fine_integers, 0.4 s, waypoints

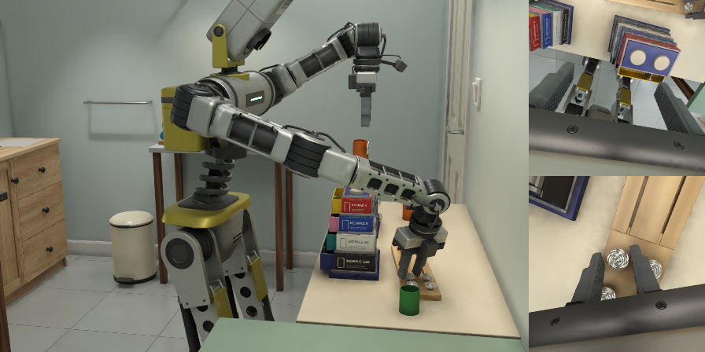R 527 -88 36, -25 24 -94, 70 72 0, 31. L 380 80 366, 0 0 -100, 19 -98 0, 96. Base. Camera 733 -1475 577, -37 90 -22, 93 37 -2
52724,-8816,3648,-10532,-26033,-1895,3142,38012,8031,36562,31258,3036,5,9607,0,0,0

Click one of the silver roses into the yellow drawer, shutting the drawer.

52797,-8829,3218,-10549,-26053,-1893,3141,38006,8024,36555,31256,3035,4,9607,-3,1,1
